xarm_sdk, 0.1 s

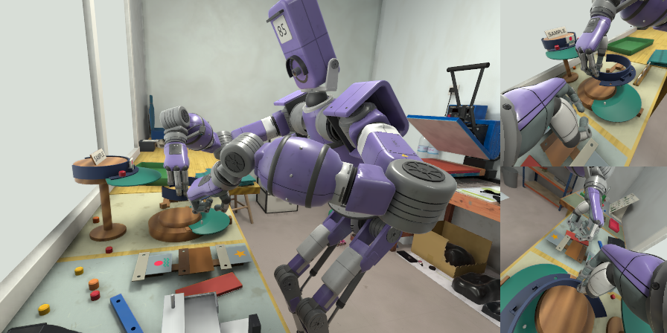R 535 25 129, -4 -4 -100, 10 99 -5, 0, tips 15 40 124, 23 54 126, 6 54 125, -10 43 56. L 471 161 116, -23 -35 -91, -84 54 0, 3, tips 18 -34 106, 19 -60 107, 7 -44 74, -10 -40 66. Base. Camera 572 756 379, -30 -92 -24, -95 30 4
right.set_servo_cartesian([534.9, 25.1, 128.8, -177.3, -1.7, 174.1])
right.set_gripper_position(0)
right.move_thumb(14.7, 40.5, 124.4)
right.move_index(23.2, 53.9, 125.8)
right.move_middle(6.0, 54.4, 124.9)
right.move_ring(-10.0, 43.2, 56.1)
left.set_servo_cartesian([470.7, 161.2, 116.0, 179.7, -24.9, -122.8])
left.set_gripper_position(29)
left.move_thumb(17.6, -33.7, 106.5)
left.move_index(18.6, -60.2, 107.4)
left.move_middle(6.6, -43.6, 73.8)
left.move_ring(-10.2, -40.2, 65.8)
base.move(0.0, 0.0, 0.0)

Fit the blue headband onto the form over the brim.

right.set_servo_cartesian([535.9, 47.0, 106.8, -177.6, -1.4, 183.2])
right.move_thumb(16.8, 57.5, 118.1)
right.move_index(21.1, 43.8, 121.8)
right.move_middle(5.5, 47.1, 121.3)
right.move_ring(-10.0, 43.3, 56.1)
left.set_servo_cartesian([470.8, 161.3, 115.9, 179.8, -25.0, -122.8])
left.set_gripper_position(28)
left.move_thumb(17.7, -33.7, 106.5)
left.move_index(18.6, -59.3, 107.3)
left.move_middle(6.6, -43.4, 73.6)
left.move_ring(-10.2, -40.1, 65.5)
base.move(-0.2, 0.0, 0.0)
